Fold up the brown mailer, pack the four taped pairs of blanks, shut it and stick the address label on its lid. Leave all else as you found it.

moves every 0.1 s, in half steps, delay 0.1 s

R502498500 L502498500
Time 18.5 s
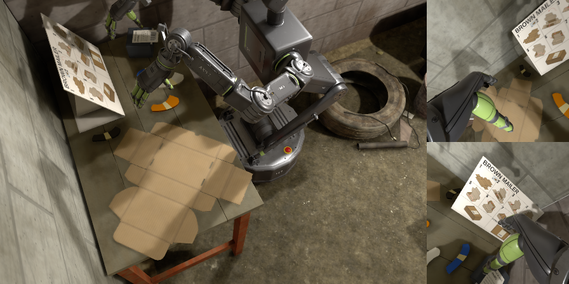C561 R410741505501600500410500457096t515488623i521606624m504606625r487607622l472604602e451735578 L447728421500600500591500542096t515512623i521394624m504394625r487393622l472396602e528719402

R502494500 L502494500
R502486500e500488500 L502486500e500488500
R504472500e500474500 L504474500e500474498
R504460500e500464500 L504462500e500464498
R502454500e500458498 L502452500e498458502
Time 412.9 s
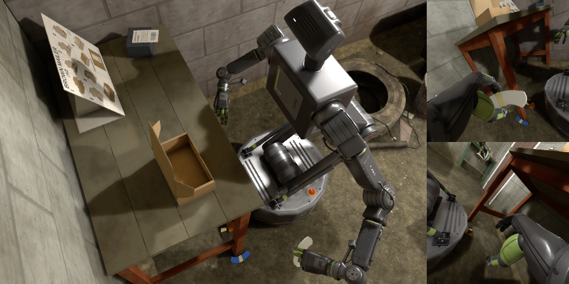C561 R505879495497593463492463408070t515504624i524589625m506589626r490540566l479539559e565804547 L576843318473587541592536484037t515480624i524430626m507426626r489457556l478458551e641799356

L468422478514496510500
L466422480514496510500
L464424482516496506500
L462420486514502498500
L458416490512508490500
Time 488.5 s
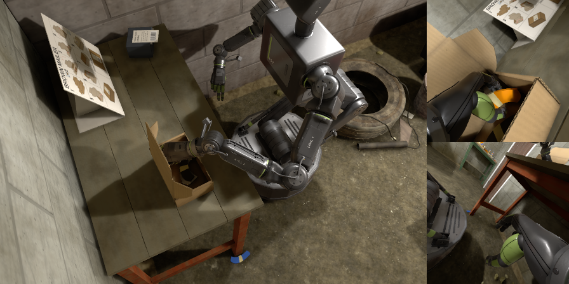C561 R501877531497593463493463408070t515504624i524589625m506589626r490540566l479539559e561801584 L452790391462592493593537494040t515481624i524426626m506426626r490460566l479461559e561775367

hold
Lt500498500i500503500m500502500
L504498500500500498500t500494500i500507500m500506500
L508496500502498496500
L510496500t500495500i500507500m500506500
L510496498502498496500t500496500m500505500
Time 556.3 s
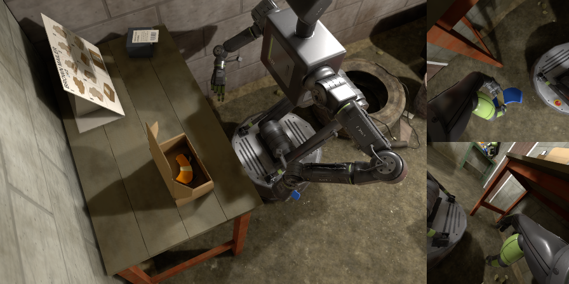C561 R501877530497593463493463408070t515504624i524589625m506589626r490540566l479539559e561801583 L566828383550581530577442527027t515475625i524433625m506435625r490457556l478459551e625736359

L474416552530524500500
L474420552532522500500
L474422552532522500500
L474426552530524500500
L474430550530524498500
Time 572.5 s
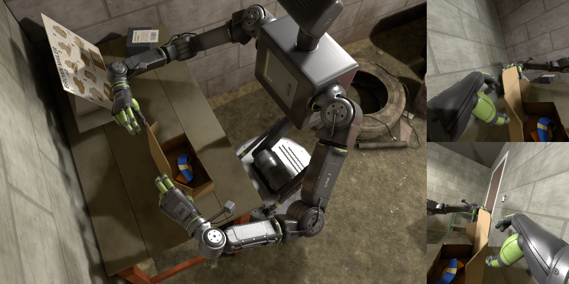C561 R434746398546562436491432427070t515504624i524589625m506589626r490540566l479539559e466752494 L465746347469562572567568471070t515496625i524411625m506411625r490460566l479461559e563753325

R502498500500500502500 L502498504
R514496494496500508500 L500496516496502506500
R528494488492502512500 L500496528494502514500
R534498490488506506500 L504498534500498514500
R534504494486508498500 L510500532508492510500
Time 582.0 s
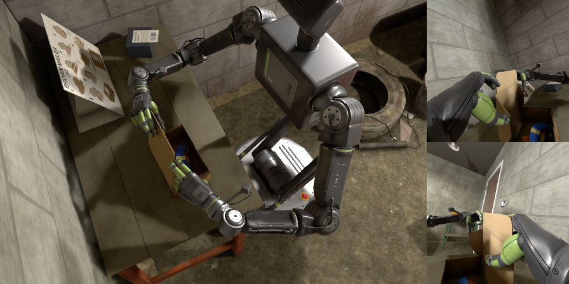C561 R449748398546552428482426435070t515505624i523590625m506589625r490540566l479539559e477765500 L474747361454552572560578482070t515496624i524411625m506410625r490460566l479461559e579766330

Ri501496500 L510500494518492518500i500498500
Ri501497500 L508502494520492518500i501500500
Rt499502500 L506502496518494508500i501501500
L502502498516496496500t500499499
L496502498514498486500i500501500
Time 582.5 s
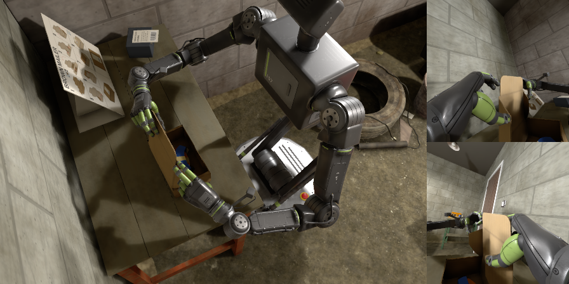C561 R449748398547552428483426435069t515505624i524588626m506589625r490540566l479539559e477765500 L475747359444534576551586499071t515496625i524410625m506411625r490460566l479461559e582774338

L492504496514498480500t499499499
Ri500499500 L490506492514498476500
Rt500502500 L488506492514498478500
L490504496510500486500
Ri500500499 L496502500504500494500
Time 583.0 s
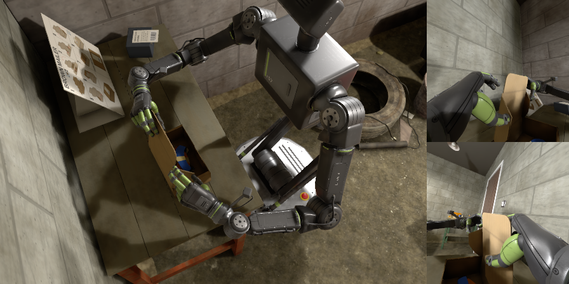C561 R449748398546552428483426435069t515505624i524588626m506589625r490540566l479539559e477765500 L472749357449533580566574511070t515495624i524410625m506411625r490460566l479461559e582771335

L502498502
Lt501500501
hold
hold
Rt500501500i500500501
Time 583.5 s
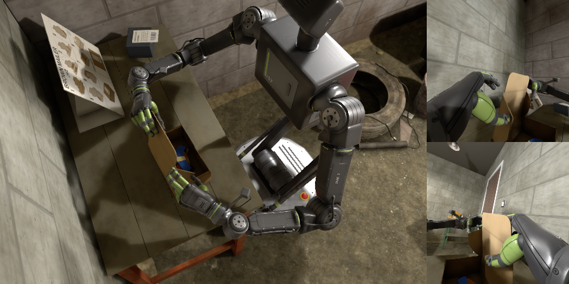C561 R449748398547552428483426435069t515505624i524589625m506589625r490540566l479539559e477765500 L472749357450533580567573512070t515496625i524410625m506411625r490460566l479461559e582771335

L502498502
hold
hold
L502498502
L500498504498502498500e498490490
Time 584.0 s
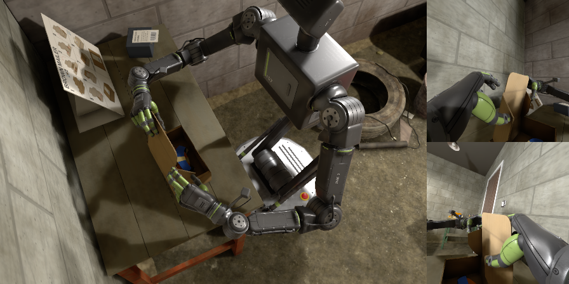C561 R449748398547552428483426435070t515504624i524590626m506589625r490540566l479539559e477765500 L472749357450533580567573512070t515496625i524410625m506411625r490460566l479461559e582771335

Ri500499500 L496498506494510488500
L492498508490516480500t500500499
L490500512488518476500
L490502514488518476500
L492502514490516480500
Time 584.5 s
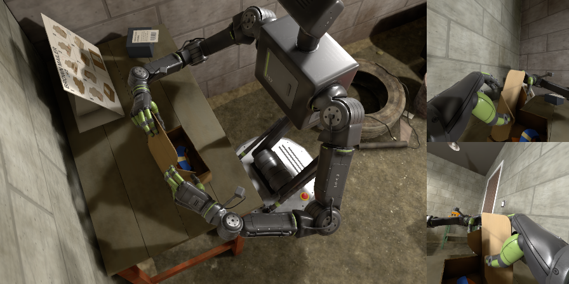C561 R449748398547552428483426435070t515504624i524590626m506589625r490540566l479539559e477765500 L470750359466546582578563498070t515496624i524410625m506411625r490460566l479461559e576761327

R502498502 L494500518490512486500t500500501
R502502506498500500500 L494502522492510494500
R500504512 L496502526492508500500
R500506514496502500500i500498500 L496502526492504506500
R500504514t499502501 L496502526494500512500
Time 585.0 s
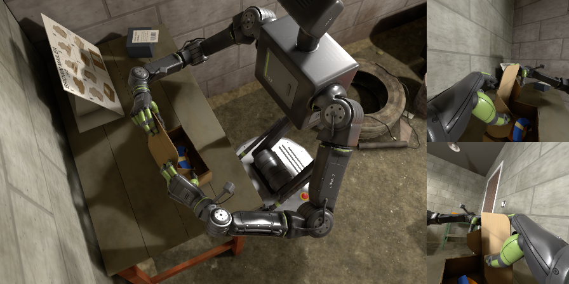C561 R448749399546551428483425436070t515504624i524590626m506589625r490540566l479539559e478766501 L469752365478555581582555485071t515496625i524410625m506411625r490460566l479461559e570758326

R500506512496502502500 L498502526494498516500
R500506510 L498500524494496518500
R502502506498502500500t499501500
hold
Ri501500500 Lt500498500
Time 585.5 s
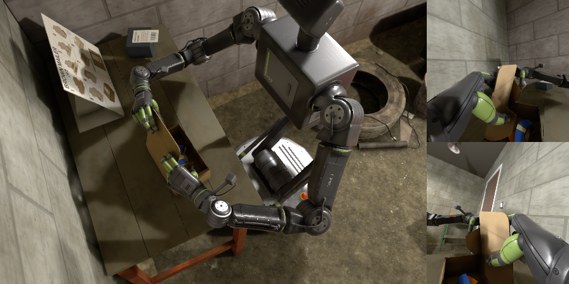C561 R448751402545550426481424438069t515505625i524588625m506589625r490540566l479539559e480767502 L467752369471556578575563483071t515497625i524410625m506411625r490460566l479461559e571761328

Ri500501500
Rt499501499 L502498502498500502500t500498499
R508502504496500506500r500499501 L506500508496500506500
R514506508492500512500t499500499 L512504512494500510500
R520508510490498514500 L516506516492500514500
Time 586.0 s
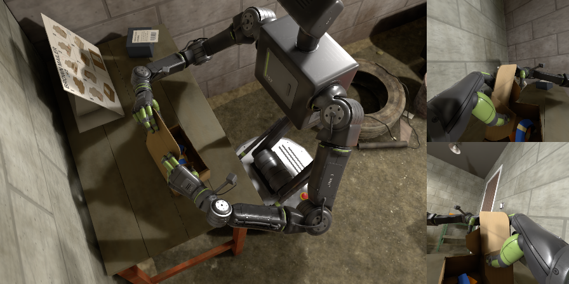C561 R449751402542549424485421440069t515505624i524589625m506589625r490540566l479539559e481768503 L468753370468557576573566481071t515496624i524410625m506411625r490460566l479461559e572762329

R522510512490498516500e518512510 L516508516490500518500
R522512512488500518500 L518510516488500520500t501498501
R520514512488500520500 L520512514488500520500
R520516512488500520500r500501500 L520514512488500518500e522514508
R522516512488500518500t500501501r500501499 L518514512488500518500e520514508
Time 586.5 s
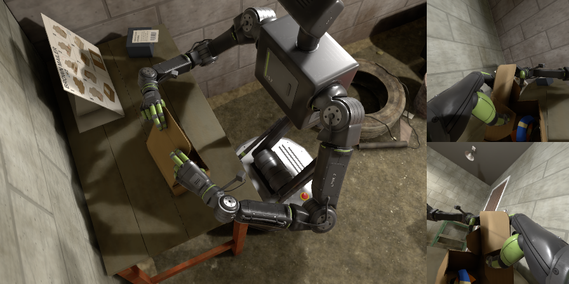C561 R454755405534548419499414449070t515504624i523590625m506589625r490540567l479539559e487773505 L473756374458558570561575474070t515495624i524410625m506411625r490460566l479461559e578767331

R520516512488500518500 L518514512488500518500e520516512
R516516510488498516500 L516512512490500518500e516516514
R510508504i501499500 Le508510510
R504502500498500502500t500502500 L504502504i500501500
hold
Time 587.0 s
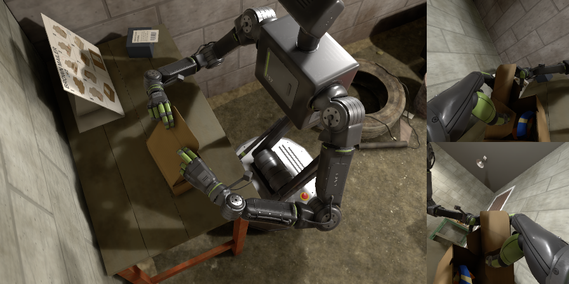C561 R457758407530545416508411455071t515504625i524590625m506589625r490541566l479539559e492776505 L475759376452558565552579468070t515495624i524410625m506411625r490460566l479461559e581770334

Lt500499500
hold
R504500502498500502500r500499500 L502500502498500502500
R510508506494500510500 L508506506494500510500
R514516508490500518500i500498500 L514514510490500516500
R514520512488500518500 L516516510490500518500
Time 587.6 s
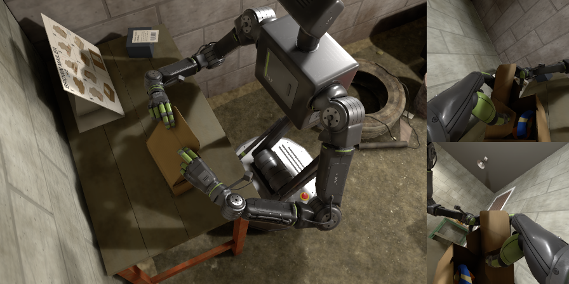C561 R458760408527544414513410458070t515504625i524590625m506589625r490540566l479539559e494778505 L476761376449558564548581466070t515495624i524410625m506411625r490460566l479461559e583772335

R512520516488500518500i499498500 L516516508490500518500
R504518522490498518500 L514516506490500518500t500499500
R498518526490498516500 L516514502490500516500
R494514528492500512500 L516512496492502512500t499500500
R494512530494500510500 L516510492494502510500t500501500
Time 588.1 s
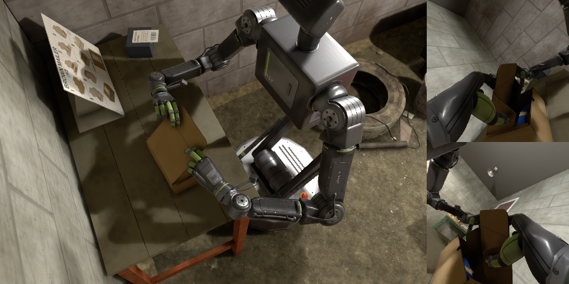C561 R458765413521539410527409467070t515504625i523590625m506589625r490540566l479539559e499780505 L480765377440555558536583458069t515495624i524411625m506411625r490460566l479461559e588776340

R492508528496500508500 L516506490496500508500
R494504522496498506500i501498500 L514506490496500506500
R496502512t499500500 L508502492
Rt500499500
R502498500
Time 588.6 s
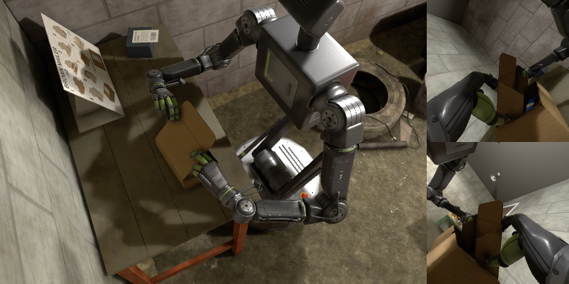C561 R456767419519537409532410471069t515505625i524589625m506589625r490540566l479539559e499780506 L482767375437554557531584455070t515496624i524411625m506411625r490460566l479461559e590776341

hold
hold
R504498496506502498500 L496498514504500496500
R506498494512502498500i500500501 L490500522508500492500
R506498494514500496500 L492502518510500490500
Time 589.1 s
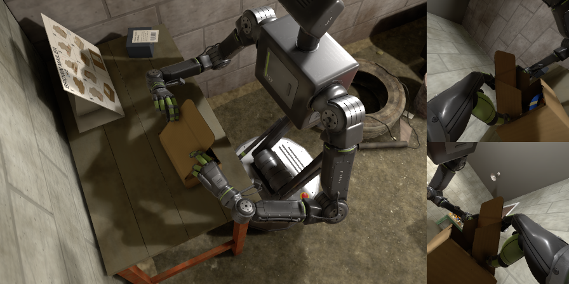C561 R457767418519539410531411467069t515504625i524588625m506589625r490540566l479539559e498779507 L482767376439554558533584457070t515496624i524411625m506411625r490460566l479461559e589777342

R504500496514500494500 L496504508510500488500
R502502496512500492500 L498506502508500488500
R500504496508500490500e492494508 L498506500508500488500
R496510496506500488500i500500499 L496508498508500486500e496492490
R494510498506500488500 L494510496508500488500e496492490
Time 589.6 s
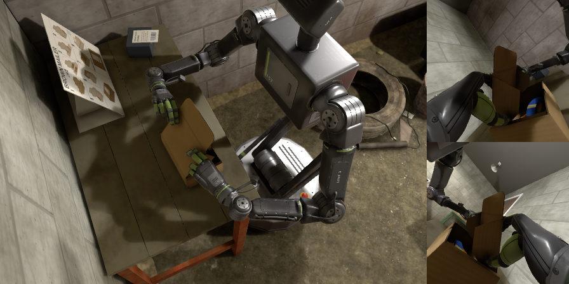C561 R457769417522548415525413458070t515504624i524589626m506589625r490540566l479539559e496777509 L480769378445555563542583464070t515496624i524411625m506411625r490460566l479461559e588776340

R498506498504500492500t501501500 L498508498504500494500e498496496
Le500502502
Rt501499500
R502500500 Lt499504500
R502500500500502500500t501498500 L500504502500500500500t499505500
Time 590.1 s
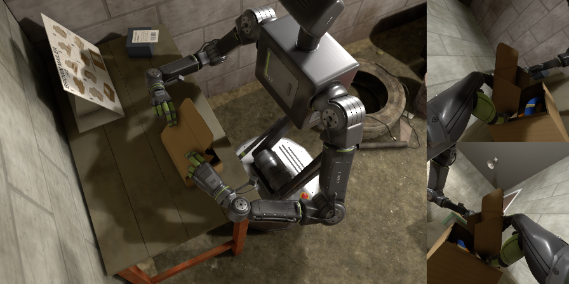C561 R456770417525549416520413455068t515506624i524589625m506589625r490540566l479539559e496777509 L480770377447556564546582466067t516492625i524411625m506411625r490460566l479461559e587775339

R502506498502504496500t501497500 L498506504502502496500t499506500
R502510498502504496500 L496510506502504496500
R504510498500504506500t501496500 L500512510494504506500t499507499
R508510498498502516500t502494500 L504512512486502518500t499508499
R510510500496500520500t501492499 L508512514482502524500t498510499
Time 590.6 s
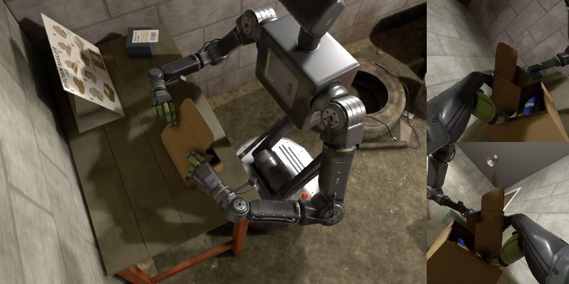C561 R456771417520550416522414454065t515509625i524589625m506589625r490540566l479539559e497777510 L480770378447557562542582461066t516491624i523410625m506411625r490460566l479461559e587775340

R512510498494500522500t501491499i500500501 L508512514482500526500t498511499
R512510498494500522500t502489499 L508512514482500526500t498513499
R510510498494500522500t502488499 L508514514482502526500
R508510498494500522500t502487499 L508516512480502526500t498514499
R508512498494502522500 L506516512480500526500t498515499
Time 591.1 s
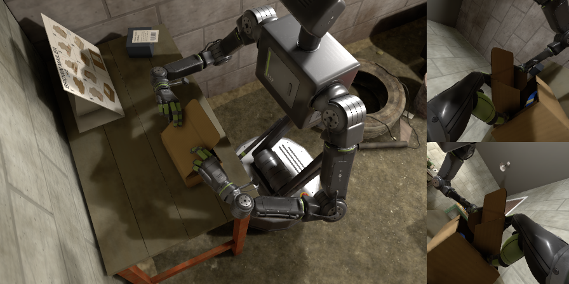C561 R459771417509549413540418458066t514509624i523590626m506589625r490540566l479539559e500779511 L483770380434554552524581446066t515491624i523410625m506411625r490460566l479461559e590778343

R508512498494502522500t502486500 L506516510482500526500
R508512498494500522500i500500499 L504518510482502526500t499517499i502501501
R506512498494500522500t503485499 L504518510482502526500t500517498
R504514498496500520500t504485498 L504516508482502524500t503517498e510510516
R502512498498500512500t505485498 L502514504488502514500t504505500i501502500m500502500
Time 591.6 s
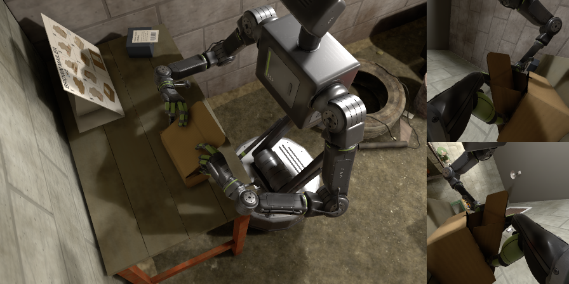C561 R461772418497545411556427462067t513507624i524589625m506589625r490540566l479539559e504780511 L485771382422545543506574433069t511494624i523410626m506411625r490460566l479461559e593781348

Lt504496501i500503500m500504500r500500498l500499499
R496510498500500500500t506486498 L496512498500500502500r500500497l500499498
Rt507486498 Lt504496500l500500498
R496510498t507487498 Li501505500r500500497l500500498
Rt508488498 L498506504498502498500t503498500m500502500r500500497l500500498
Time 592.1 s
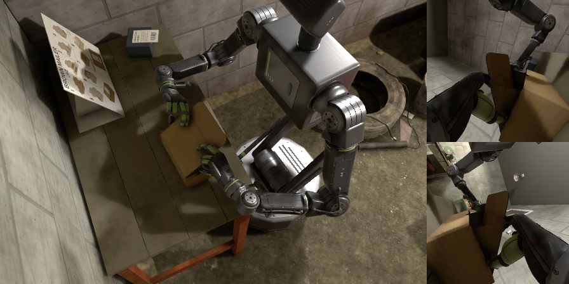C561 R461772417496544411558428462069t513505624i524589625m506589625r490540566l479539559e504780511 L485772382421544542504573431063t512490625i523410626m506414625r490460563l479461557e593781348

R494506502502500494500t508489498 L498504504492498496500t503497500i501506500l501499498
R494504506504500492500t508490499 L498502504486492492500t504499500r500499498l501499498
R496502506t508491499 L496502506478490486500t503501500i501504500
R498504502500500496500t508491499 L496502506474488484500t502503500i501503500m500499500
Rt508490498 L502500500476488482500i501502500r499500501l500501501
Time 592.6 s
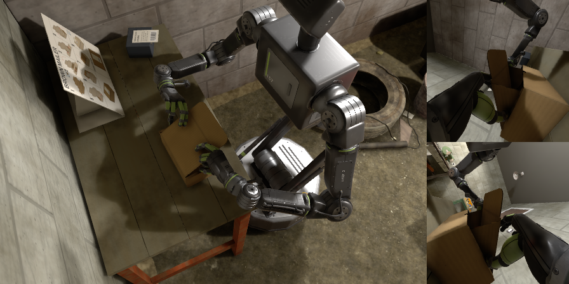C561 R460771418498546411556427461068t515506623i524589625m506589625r490540566l479539559e503780512 L484772382423557529516561422059t514488624i523413625m506416626r491459560l479459554e594776341

L508500492480490480500t501504500i501501500r499500502l500501502
Rt507489499 L510512492492494482500t501505500i501499500m500496500
Rt507489499 L514528496504500484500t500505500i501499500m500495500r500501505l500501504
L514536500510502486500m500496500r500501503l500501503
Rt506489499 L508524502r500501503l500500502
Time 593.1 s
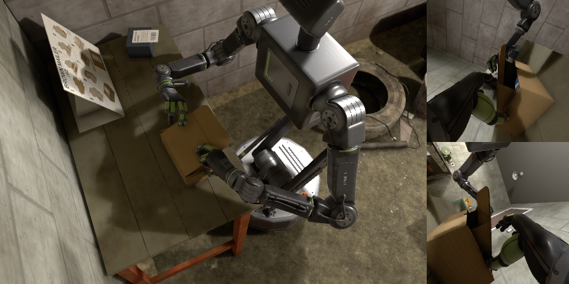C561 R460771418498546411556427461069t516505622i524589625m506589625r490540566l479539559e503780512 L487777381433570524528554421070t515495625i523408625m506411626r490460565l479461559e595772336

Rt506489499 Lr500500501l500500501
Rt506488499 Li501504501
R500498500500500500500 L500498500500500500500
Li501504501
Li501504500
